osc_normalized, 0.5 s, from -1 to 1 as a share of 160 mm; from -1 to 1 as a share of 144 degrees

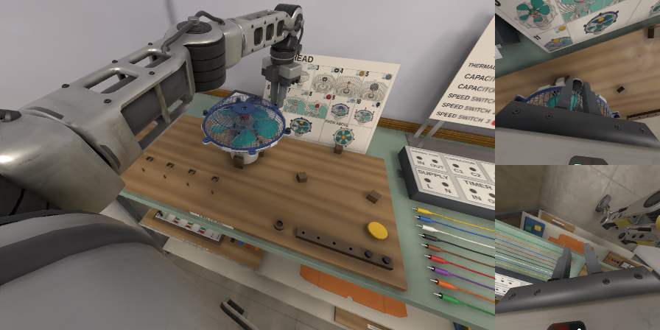R 209 -366 262, 1 -1 -100, -76 65 -1, 25. L 629 258 179, 0 -1 -100, -33 -95 1, 19. Base. Head 32 47. Camera 108 42 477, 58 36 -73, 53 -85 0

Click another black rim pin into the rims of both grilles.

[0.000, 0.000, 0.000, 0.000, 0.000, 0.000, 0.55, -0.171, -0.244, 0.295, 0.000, 0.000, 0.003, 0.65, 0.000, 0.000, 0.000, 0.000, 0.000]
